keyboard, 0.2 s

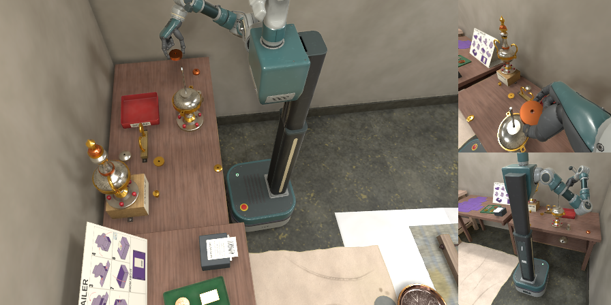R -229 1031 1120, 21 88 -42, -89 0 -45, 34, tips 15 13 124, 15 79 125, 6 45 63, -10 43 56, -22 41 51. Base. Camera 2165, 0 86 52, 100 0 0

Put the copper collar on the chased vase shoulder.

> d10 f3 s20 k1 q1 l1 x15 thumb 1 0 0
